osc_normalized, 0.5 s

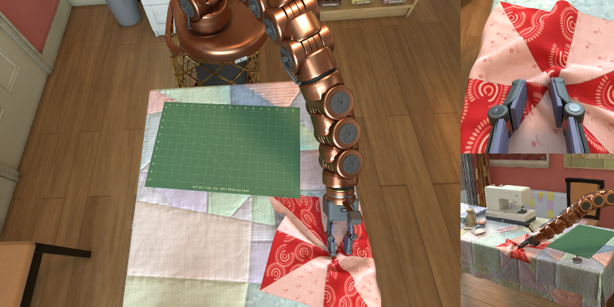R 827 340 19, 82 2 -57, 3 -100 1, 28. Camera 890 116 759, -41 -6 -91, 2 100 -7

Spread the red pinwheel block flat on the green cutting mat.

[0.161, 0.194, -0.008, 0.000, 0.000, 0.001, 0.44]
